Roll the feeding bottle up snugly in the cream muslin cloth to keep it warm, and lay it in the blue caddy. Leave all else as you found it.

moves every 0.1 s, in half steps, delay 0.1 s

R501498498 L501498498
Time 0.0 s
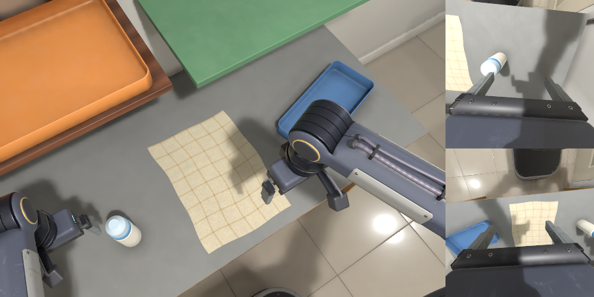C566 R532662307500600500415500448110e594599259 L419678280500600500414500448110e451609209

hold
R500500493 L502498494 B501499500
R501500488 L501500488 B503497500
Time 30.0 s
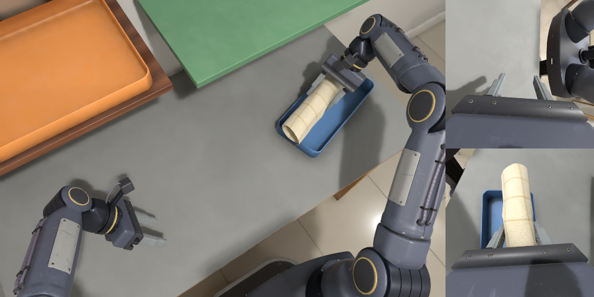C566 R566707385451580465426482565058e598632332 L459705291563578494545458421059e437619229

R551528539
R534546513
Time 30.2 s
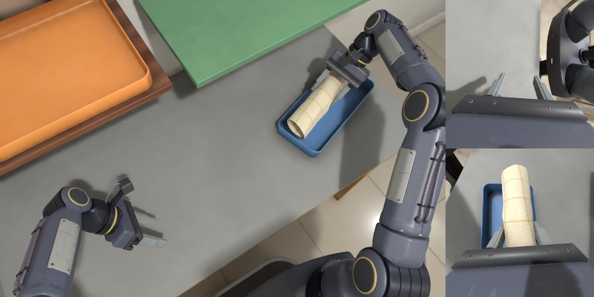C566 R571708390451580465426483564058e599639335 L459705291563578494545458421059e437619229

R522554495500500500500
R515552488
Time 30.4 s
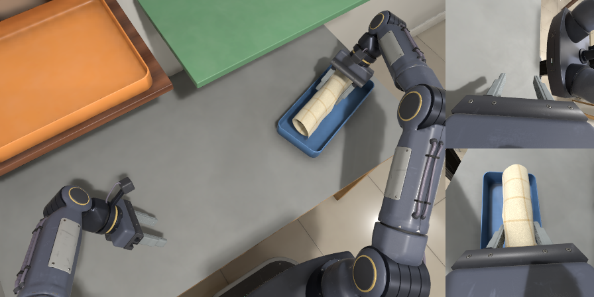C566 R575713392451580465426483565058e600643338 L459705291563578494545458421059e437619229

R509534489
R507516493
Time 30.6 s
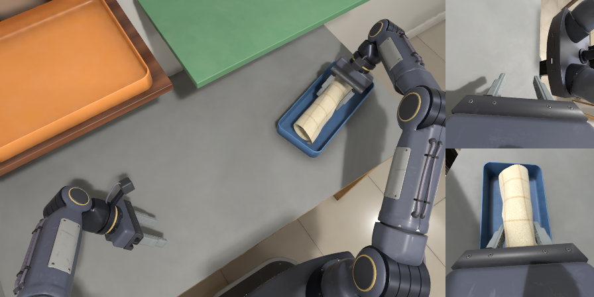C566 R577719391451580465426482564058e601645338 L459705291563578494545458421059e438619229

R503504495
hold
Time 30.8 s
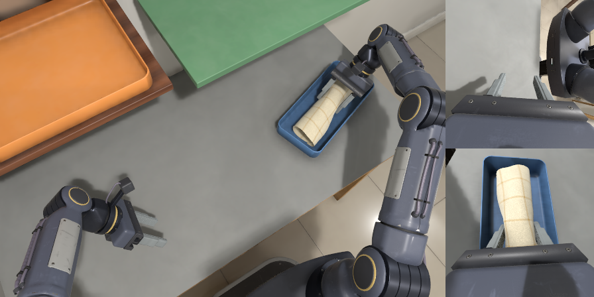C566 R578722391451580465426483565058e602646338 L459705291563578494545458421059e438619229

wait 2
R498498499500500500520
hold
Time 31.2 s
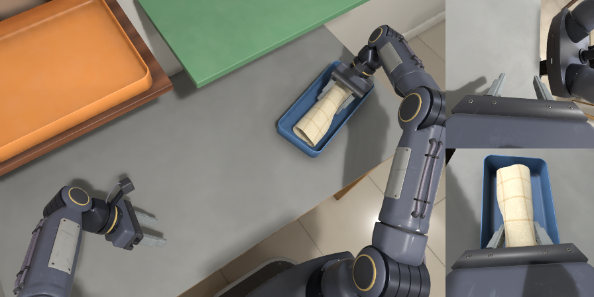C566 R578722390451579465426483565058e602646338 L459705291563578494545458421059e437619229

hold
hold
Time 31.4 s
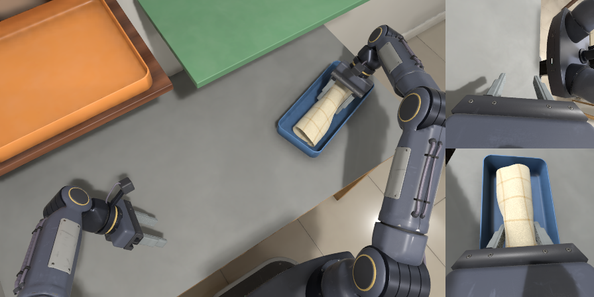C566 R578722391451579465426483565058e602646338 L459705291563578494545458421059e437619229

hold
hold
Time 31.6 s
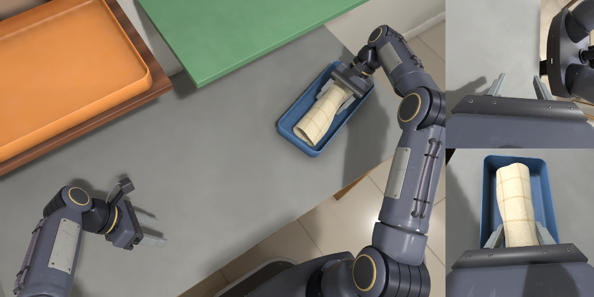C566 R578722391451579465426483565073e602646338 L459705291563578494545458421059e437619229

R501482498
R499450497
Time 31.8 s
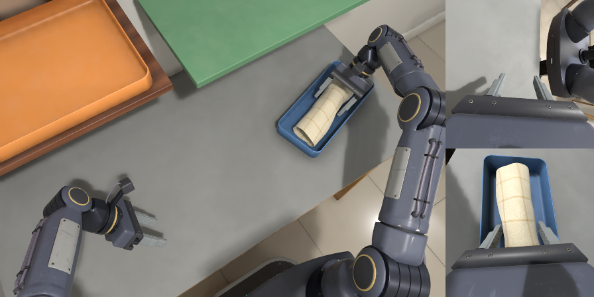C566 R578722391451579465426483565078e602646338 L459705291563578494545458421059e437619229

R504426493503500502500
R515422484509500508500
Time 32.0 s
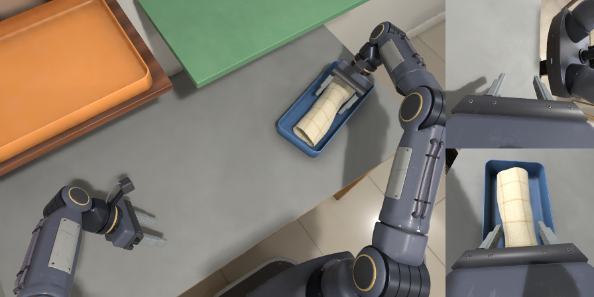C566 R578717391451579465426483565078e602644337 L459705291563578494545458421059e437619229

R528432473513500516500
R538450465519500522500e550452449
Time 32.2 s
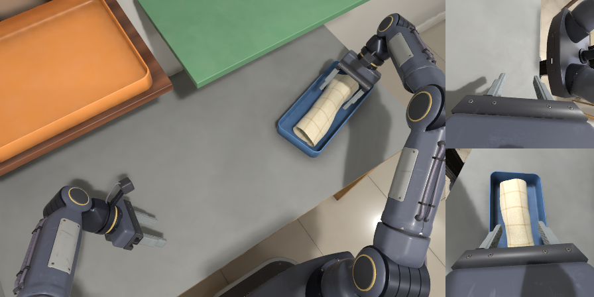C566 R579709389449579467426479564078e603638334 L459705291563578494545458421059e437619229

R534468470517500521500e546466456
R517484482
